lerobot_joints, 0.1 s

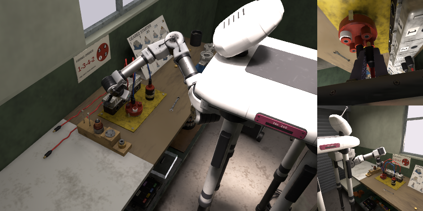R joints 46 111 -113 111 -94 93 -28, 706 -95 135, 0 -57 -82, 100 0 0, 15. Torso joints 667. Base. Camera 30 824 1145, 34 -65 -68, -87 -49 4
{"j1.pos": 45.7, "j2.pos": 111.2, "j3.pos": -112.5, "j4.pos": 110.6, "j5.pos": -94.3, "j6.pos": 92.7, "j7.pos": -28.5, "grip.pos": 14, "t1.pos": 666.9, "forward.pos": 0.0, "left.pos": 0.0, "turn_left.pos": 0.0}

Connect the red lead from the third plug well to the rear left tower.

{"j1.pos": 45.5, "j2.pos": 110.8, "j3.pos": -112.9, "j4.pos": 110.7, "j5.pos": -94.6, "j6.pos": 92.6, "j7.pos": -28.1, "grip.pos": 0, "t1.pos": 666.9, "forward.pos": 0.0, "left.pos": 0.0, "turn_left.pos": 0.0}
